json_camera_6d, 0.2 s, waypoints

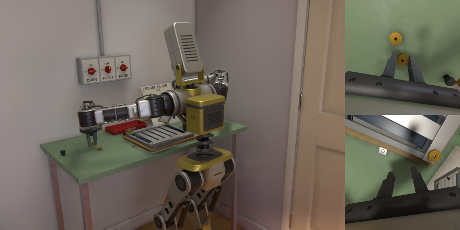R 34 13 2050, 3 96 27, -96 -5 28, 38. L -441 156 1764, 3 96 27, -73 21 -65, 25. Base. Camera 652, -3 -96 -27
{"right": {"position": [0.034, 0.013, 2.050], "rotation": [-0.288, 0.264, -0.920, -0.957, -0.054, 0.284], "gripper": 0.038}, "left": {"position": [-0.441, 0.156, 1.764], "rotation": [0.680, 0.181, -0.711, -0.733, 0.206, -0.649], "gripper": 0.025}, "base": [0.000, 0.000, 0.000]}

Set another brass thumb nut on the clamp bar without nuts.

{"right": {"position": [0.039, 0.012, 2.049], "rotation": [-0.290, 0.265, -0.920, -0.957, -0.052, 0.287], "gripper": 0.038}, "left": {"position": [-0.423, 0.114, 1.757], "rotation": [0.680, 0.180, -0.711, -0.733, 0.206, -0.648], "gripper": 0.016}, "base": [0.000, 0.000, 0.000]}
